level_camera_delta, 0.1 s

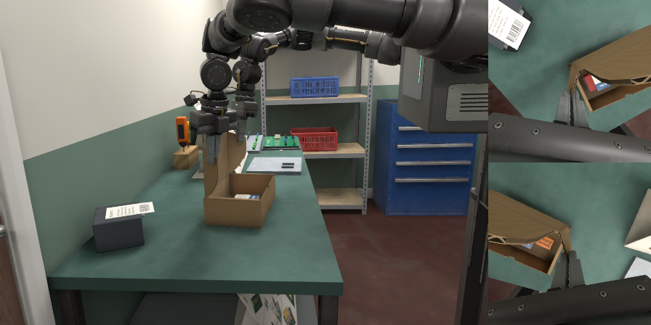R -21 201 1126, -15 99 -5, -41 -1 91, 2. L -88 201 857, -10 99 11, 79 1 61, 2. Base. Camera 396, -1 24 97, 100 4 0

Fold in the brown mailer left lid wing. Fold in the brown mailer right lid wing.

R503501492500519500498 L507501506501481500498 B500500500
